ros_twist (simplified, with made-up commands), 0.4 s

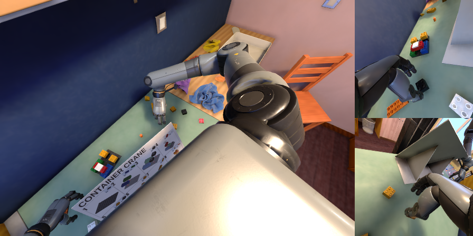R 445 -239 91, 0 0 -100, -72 69 1, 49, tips 17 14 124, 27 80 125, 6 80 125, -13 40 66. L 356 323 53, 0 0 -100, -83 56 0, 55, tips 16 -11 124, 27 -82 125, 6 -82 125, -13 -40 66. Base. Camera 101 -45 737, 38 -34 -86, -66 -75 0

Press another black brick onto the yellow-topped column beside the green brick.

right_twist: {linear: {x: 0.000, y: 0.000, z: 0.000}, angular: {x: 0.00, y: 0.00, z: 0.00}}
right_gripper: {position: 0.049}
right_thumb: {thumb_x: 0.000, thumb_y: 0.000, thumb_z: 0.000}
right_index: {index_x: 0.000, index_y: 0.000, index_z: 0.000}
right_middle: {middle_x: 0.000, middle_y: 0.000, middle_z: 0.000}
right_ring: {ring_x: 0.000, ring_y: 0.000, ring_z: 0.000}
left_twist: {linear: {x: -0.006, y: 0.002, z: -0.068}, angular: {x: 0.01, y: 0.02, z: 0.02}}
left_gripper: {position: 0.041}
left_thumb: {thumb_x: 0.000, thumb_y: -0.019, thumb_z: 0.000}
left_index: {index_x: -0.001, index_y: 0.022, index_z: 0.000}
left_middle: {middle_x: 0.000, middle_y: 0.022, middle_z: 0.000}
left_ring: {ring_x: 0.000, ring_y: 0.000, ring_z: 0.000}
cmd_vel: {linear: {x: 0.000, y: 0.000}, angular: {z: 0.000}}
